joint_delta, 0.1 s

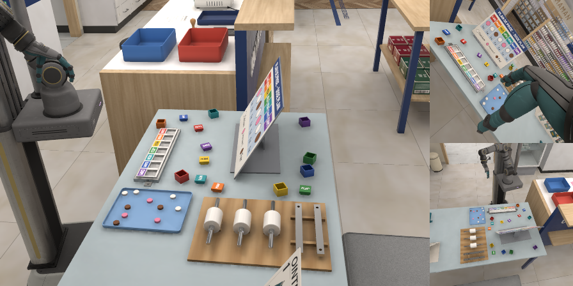R joints -9 -32 -73 95 3 78 -66, 164 -327 1198, 0 -1 -100, 100 0 0, 81, tips 13 -8 104, 18 86 105, 3 87 105. Torso joints 582. Base. Camera 570 -1571 1682, 3 86 -51, 100 -7 -5

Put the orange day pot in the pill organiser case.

R590508656595508419570480t500514501i500491500m500488500 B500500500
